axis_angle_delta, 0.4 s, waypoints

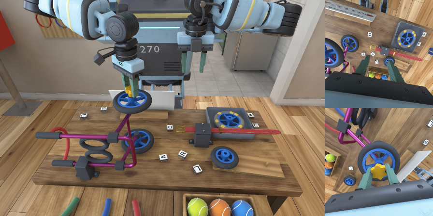R 469 -95 1057, 0 0 -100, -73 -68 0, 36. L 409 118 1108, 0 1 -100, 2 100 1, 50. Base. Camera 1026 21 1407, -80 -1 -61, -1 100 -1

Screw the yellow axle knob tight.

right position: 0.0 0.1 0.0; rotation: 0.01 0.00 -1.00 44.0; gripper: 2.6
left position: 0.0 0.0 0.0
base: 0.0 0.0 0.0
